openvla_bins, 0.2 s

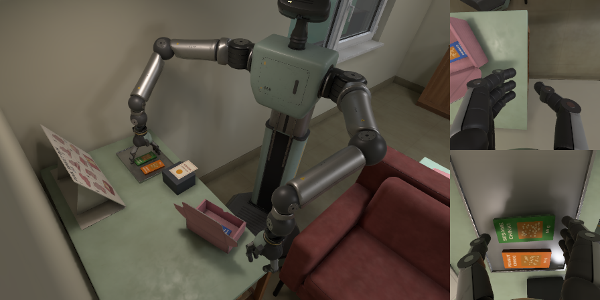R -413 28 1459, -7 75 65, 74 -40 54, 123, tips 0 -71 145, 23 69 147, 0 69 147, -23 69 147. L 119 367 938, -15 73 67, 56 62 -55, 31, tips 0 25 145, 23 -24 146, 0 -24 146, -23 -23 147. Base. Camera 1824, 7 -75 -65

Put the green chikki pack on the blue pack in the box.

127 136 135 128 128 128 248 128 128 128 128 128 128 128 128 128 128 128 128 128 128 128 128 128 128 64 128 128 128 128 128 128 128 128 128 128 128 128 128 128 128
